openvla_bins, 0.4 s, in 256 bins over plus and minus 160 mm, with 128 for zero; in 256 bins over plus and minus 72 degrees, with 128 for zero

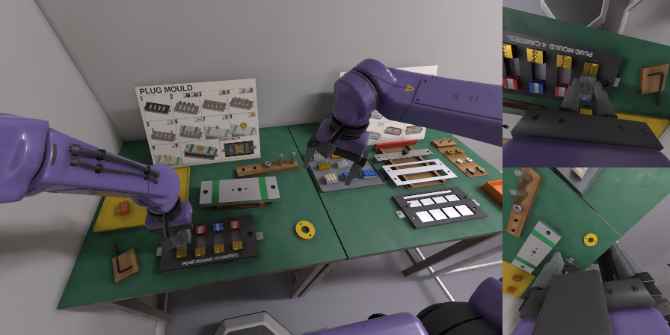R 189 6 499, 0 67 75, 86 38 -34, 94. L -188 188 540, 1 73 68, -99 12 -11, 26. Base. Camera 596, 0 -67 -74

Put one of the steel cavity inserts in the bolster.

128 128 128 128 128 128 255 129 128 129 128 128 128 1 128 128 128
